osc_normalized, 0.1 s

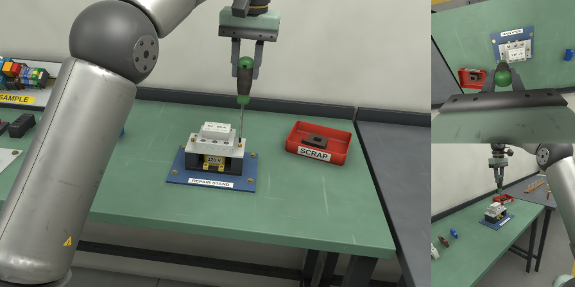R 577 -233 244, 0 0 -100, 8 100 0, 31. Camera -161 -262 535, 84 9 -54, 14 -99 4

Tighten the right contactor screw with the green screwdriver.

[-0.001, -0.003, -0.001, 0.000, 0.000, 0.356, 0.59]
